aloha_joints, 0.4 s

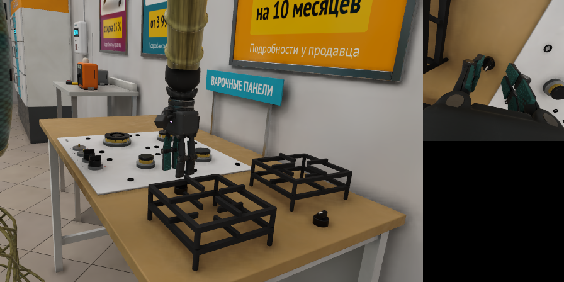R joints 130 37 29 128 -81 -45 55, 570 -206 70, 0 1 -100, -26 97 1, 48. Torso joints 657. Base. Camera 283 -966 344, 43 87 -24, 90 -43 7
[2.267, 0.644, 0.499, 2.229, -1.418, -0.790, 0.956, 0.43, 0.657, 0.000, 0.000, 0.000]

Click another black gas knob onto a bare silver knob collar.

[2.261, 0.653, 0.479, 2.214, -1.430, -0.785, 0.937, 0.43, 0.658, 0.000, 0.000, 0.000]
